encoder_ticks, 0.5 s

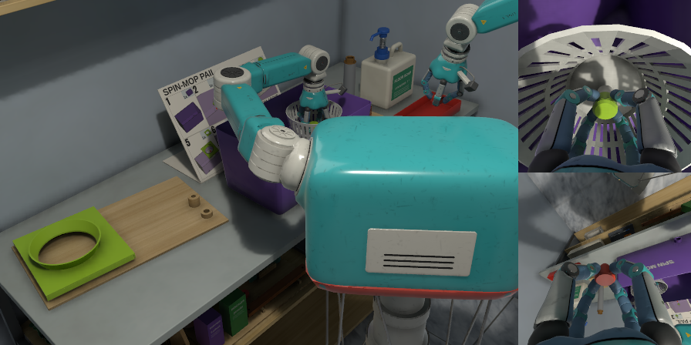R joints 159 48 -130 119 -41 45 173, 380 -95 309, 26 12 -96, 30 93 20, 21, tips 0 -17 122, 18 0 122, 0 17 122, -17 0 122. L joints 85 48 -75 78 -87 87 -69, 552 218 125, 1 0 -100, -44 -90 0, 24, tips 0 20 121, 18 0 122, 0 -18 121, -19 0 121. Torso joints 388. Base. Camera -936 163 961, 82 13 -55, 12 -99 -5
3861,2590,570,3398,1581,2558,4012,21,0,-17,122,18,0,122,0,17,122,-17,0,122,3016,2591,1195,2937,1053,3032,1265,24,0,20,121,18,0,122,0,-18,121,-19,0,121,388,0,0,2048

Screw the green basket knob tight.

3860,2590,570,3396,1582,2559,4011,6,2,11,103,-22,-5,88,10,-17,96,12,-6,103,3006,2585,1198,2934,1049,3033,902,9,0,-7,105,-19,0,93,0,17,94,17,0,95,388,0,0,2048
